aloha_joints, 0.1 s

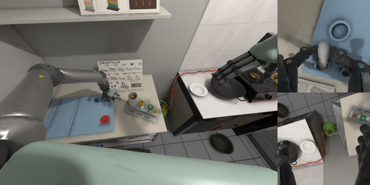R joints 170 46 -146 116 -84 46 46, 410 -342 1360, 0 0 -100, 0 100 0, 126, tips 0 -75 145, 23 74 147, 0 74 147, -23 74 147. L joints 82 35 -126 71 -50 6 69, 569 319 851, 0 0 -100, -49 87 0, 18, tips 0 19 144, 23 -91 139, 0 -17 146, -23 -88 140. Torso joints 884. Base. Camera 129 7 1602, 60 6 -80, 10 -99 0
[1.433, 0.607, -2.193, 1.232, -0.868, 0.107, 1.210, 0.14, 0.000, 0.019, 0.144, 0.023, -0.091, 0.139, 0.000, -0.017, 0.146, -0.023, -0.088, 0.140, 2.966, 0.803, -2.547, 2.020, -1.468, 0.811, 0.802, 1.00, 0.000, -0.075, 0.145, 0.023, 0.074, 0.147, 0.000, 0.074, 0.147, -0.023, 0.074, 0.147, 0.884, 0.000, 0.000, 0.000]

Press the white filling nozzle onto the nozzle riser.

[1.470, 0.631, -2.183, 1.279, -0.899, 0.100, 1.218, 0.03, 0.000, 0.010, 0.140, 0.023, -0.088, 0.141, 0.000, -0.002, 0.141, -0.023, -0.081, 0.144, 2.967, 0.804, -2.547, 2.021, -1.468, 0.810, 0.803, 1.00, 0.000, -0.075, 0.145, 0.023, 0.074, 0.147, 0.000, 0.074, 0.147, -0.023, 0.074, 0.147, 0.884, 0.000, 0.000, 0.000]
